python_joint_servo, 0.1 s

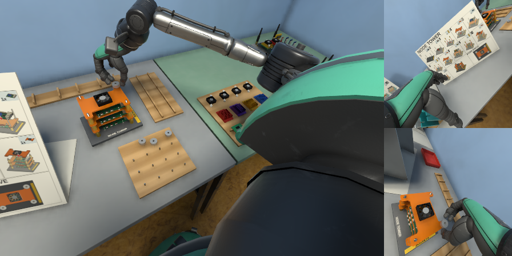R joints 61 60 -50 102 69 -63 8, 564 -242 127, 1 -1 -100, 89 46 1, 25, tips 14 27 124, 24 67 125, 7 66 125, -10 40 58, -22 40 52. L joints 59 116 -50 126 115 -48 -17, 383 371 213, 0 0 -100, -88 48 0, 96, tips 15 12 123, 21 -106 124, 4 -106 125, -13 -107 122, -28 -104 102. Torso joints 238. Base. Head -46 46. Camera 111 -58 483, 38 -50 -78, -71 -70 9
right.servo_j([1.065, 1.044, -0.878, 1.780, 1.201, -1.102, 0.133])
right.gripper.move(0.025)
right.move_thumb(0.014, 0.027, 0.124)
right.move_index(0.024, 0.067, 0.125)
right.move_middle(0.007, 0.066, 0.125)
right.move_ring(-0.010, 0.040, 0.058)
right.move_little(-0.022, 0.040, 0.052)
left.servo_j([1.029, 2.022, -0.880, 2.208, 2.016, -0.839, -0.304])
left.gripper.move(0.096)
left.move_thumb(0.015, 0.012, 0.123)
left.move_index(0.021, -0.106, 0.124)
left.move_middle(0.004, -0.106, 0.125)
left.move_ring(-0.013, -0.107, 0.122)
left.move_little(-0.028, -0.104, 0.102)
torso.move(0.238)
base.move(0.000, 0.000, 0.000)
head.move(-0.799, 0.804)

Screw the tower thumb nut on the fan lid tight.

right.servo_j([1.092, 0.976, -0.843, 1.573, 1.549, -1.177, -0.516])
right.gripper.move(0.026)
right.move_thumb(0.014, 0.026, 0.123)
right.move_index(0.023, 0.067, 0.125)
right.move_middle(0.006, 0.066, 0.125)
right.move_ring(-0.010, 0.041, 0.063)
right.move_little(-0.022, 0.039, 0.055)
left.servo_j([1.029, 2.021, -0.879, 2.207, 2.015, -0.840, -0.304])
